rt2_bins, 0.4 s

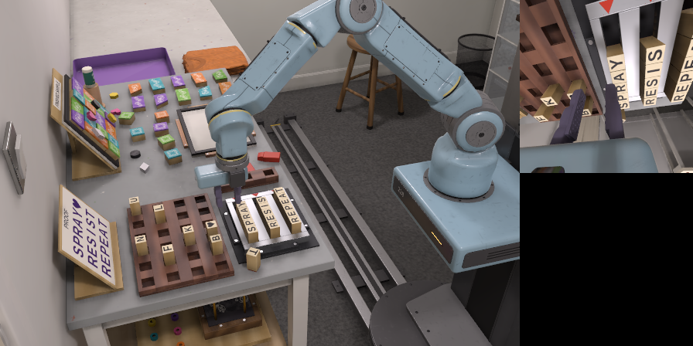R 624 25 71, 0 0 -100, -100 -3 0, 29. Base. Camera 779 939 794, -18 -79 -58, -97 25 -3

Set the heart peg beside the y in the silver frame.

0 160 149 119 126 127 126 154 128 128 128
